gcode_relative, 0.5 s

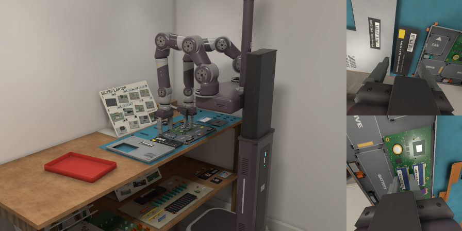R 334 -46 35, -1 0 -100, 100 -1 -1, 29. L 308 222 89, 1 0 -100, -1 -100 0, 80. Base. Camera -928 1764 785, 58 -76 -30, -80 -61 0

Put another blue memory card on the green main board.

T1 G91 G1 X-0.5 Y0.3 Z-3.9 A0.0 B0.0 C0.0 S20.6
